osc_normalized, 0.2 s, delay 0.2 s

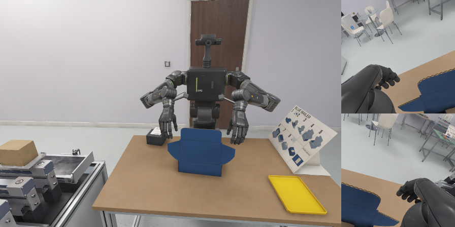R 602 -148 256, 4 24 -97, 99 -17 0, 73, tips 15 3 124, 21 91 125, 4 91 125, -12 92 122, -27 90 109. L 600 147 255, 4 -24 -97, -98 -17 0, 76, tips 15 -1 124, 21 -92 126, 4 -92 126, -13 -92 122, -27 -91 109. Base. Camera 1474 29 727, -91 -20 -37, -20 98 -3

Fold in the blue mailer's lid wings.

[0.001, 0.001, -0.059, 0.000, 0.000, 0.000, -0.30, 0.000, 0.017, 0.000, 0.000, -0.016, 0.000, 0.000, -0.016, 0.000, 0.000, -0.016, 0.000, -0.001, -0.022, 0.004, -0.001, -0.004, -0.052, 0.000, 0.000, 0.000, -0.38, 0.000, -0.015, 0.000, 0.000, 0.009, 0.000, 0.000, 0.016, 0.000, 0.000, 0.013, 0.000, 0.002, 0.025, 0.007, 0.000, 0.000, 0.000]
